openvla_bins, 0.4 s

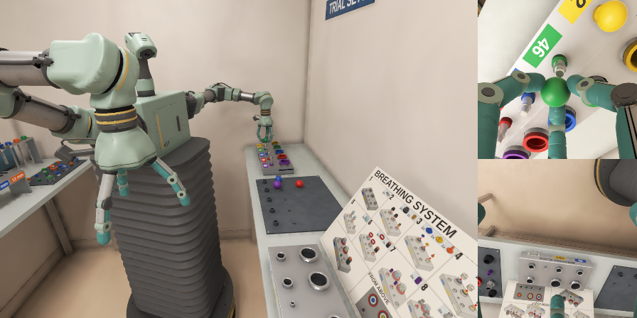R -182 87 452, 5 92 39, 31 -39 87, 142, tips 0 -82 147, 71 41 147, -71 41 147. L 164 -120 1497, 5 92 39, 32 -38 87, 25, tips 0 19 146, 19 -11 146, -17 -10 146. Base. Camera 583, -5 -92 -39

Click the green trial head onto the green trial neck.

128 128 128 128 128 128 255 128 128 128 128 128 128 128 128 128 127 128 130 128 128 128 18 128 128 128 128 128 128 128 128 128 128 128 128
